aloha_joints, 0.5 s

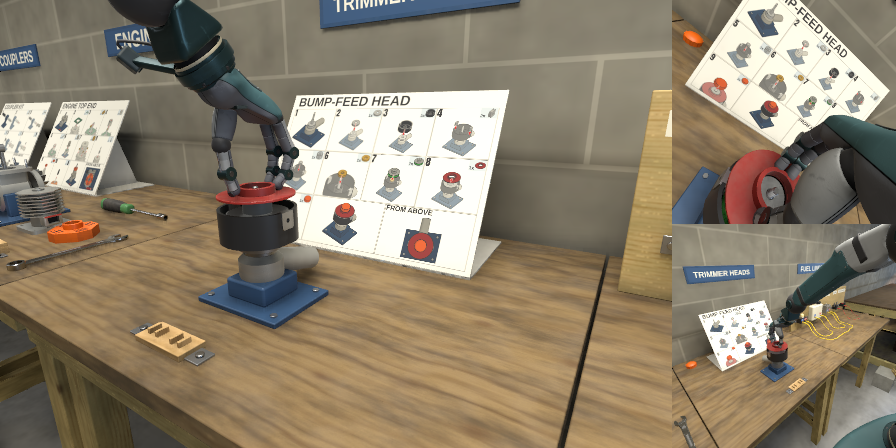R joints -14 16 110 17 1, 590 148 162, 0 1 -100, 97 22 0, 42, tips 15 17 124, 21 74 125, 4 75 125. Torso joints 609. Base. Camera 394 -363 263, 50 82 -29, 85 -53 -2
[-0.244, 0.275, 1.928, 0.292, 0.024, 0.44, 0.015, 0.017, 0.124, 0.021, 0.074, 0.125, 0.004, 0.075, 0.125, 0.609, 0.000, 0.000, 0.000]

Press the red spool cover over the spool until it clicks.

[-0.245, 0.296, 1.941, 0.256, 0.025, 0.29, 0.016, 0.033, 0.121, 0.020, 0.063, 0.123, 0.004, 0.068, 0.123, 0.609, 0.000, 0.000, 0.000]
